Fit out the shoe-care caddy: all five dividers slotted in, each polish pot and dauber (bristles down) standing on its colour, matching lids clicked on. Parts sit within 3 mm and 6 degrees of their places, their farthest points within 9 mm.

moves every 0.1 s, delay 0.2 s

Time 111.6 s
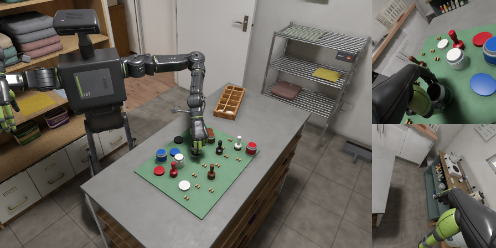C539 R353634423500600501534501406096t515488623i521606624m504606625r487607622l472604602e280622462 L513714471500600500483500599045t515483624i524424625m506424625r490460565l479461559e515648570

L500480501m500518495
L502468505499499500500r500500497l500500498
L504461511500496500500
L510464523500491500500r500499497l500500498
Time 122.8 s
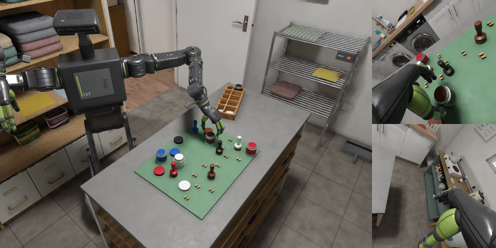C539 R353634424500600501534501406096t515488623i521606624m504606625r487607622l472604602e280623462 L533706493500600499415500553067t515494624i524413625m507413625r490460566l479461560e510646583

L499514501t500496500i500505500m500505500
L499507501t500496500i500505500m500505500
Lt500496500i500505500m500505500
Lt500496500i500505500m500505500
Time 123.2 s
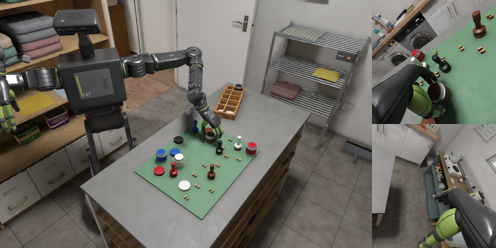C539 R353634424500600501534501406096t515488623i521606624m504606625r487607622l472604602e280623462 L533714493501600500415501553054t515489624i524419625m507419625r490460566l479461560e511646581

Lt500496500i500505500m500505500
Lt500501500i500501500m500505500
Lt500493499i500503499m500503499
Lt501479496i499508498m499508497r500499498l501499498
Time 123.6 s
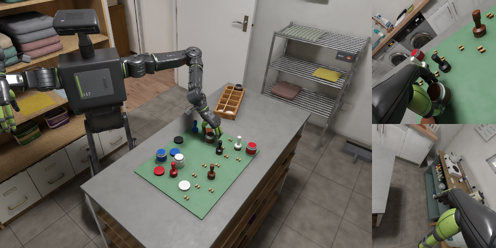C539 R353634424500600501534501406096t515488623i521606624m504606625r487607622l472604602e280623462 L533714493501600500415501553047t515486625i524424626m507425626r490460566l479461560e511646581

Lt502467492i498515497m499513495r500500497
L500497500t503465491i498516497m499515495l501500497
L500489500t503465490i498518496m500517494r500500497l501500497
L500480501r500500497
L502470507500499500500i499519496m500517495r500500497l500500498
